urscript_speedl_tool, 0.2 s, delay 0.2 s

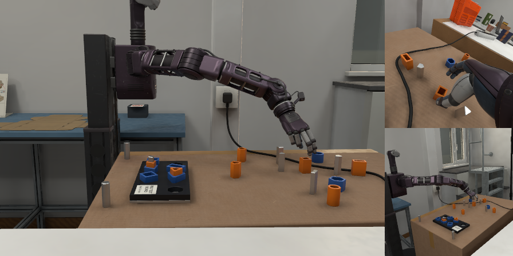R 338 245 983, 33 94 5, 14 1 -99, 56, tips 12 5 104, 20 73 105, 5 74 105, -8 34 55, -18 32 49. Base. Camera 321, 0 19 98, 100 -1 0

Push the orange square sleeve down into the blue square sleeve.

speedl(in_tool([0.001, -0.002, -0.001, 0.01, 0.03, 0.00]), a=5)
rq_move(76)
set_thumb([0.000, 0.000, 0.000])
set_index([0.000, 0.000, 0.000])
set_middle([0.000, 0.000, 0.000])
set_ring([0.000, 0.000, 0.000])
set_little([0.000, 0.000, 0.000])
set_base([0.000, 0.000, 0.00])
